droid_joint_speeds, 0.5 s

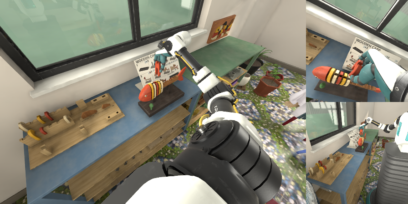R joints 24 60 90 63 -75 16, 504 -526 310, 4 22 -97, 98 -20 0, 30, tips 15 15 124, 15 74 125, 6 45 63, -10 43 56, -22 42 51. Torso joints 440. Base. Head -43 49. Camera 48 -60 740, 48 -44 -76, -68 -73 0

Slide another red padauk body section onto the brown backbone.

[-0.12, 0.15, -0.26, 0.38, 0.19, -0.45, 0.85, 0.000, 0.000, 0.000, 0.000, 0.000, 0.000, 0.000, 0.000, 0.000, 0.000, 0.000, 0.000, 0.000, 0.000, 0.000, 0.000, 0.000, 0.000, 0.000, 0.00, 0.00]
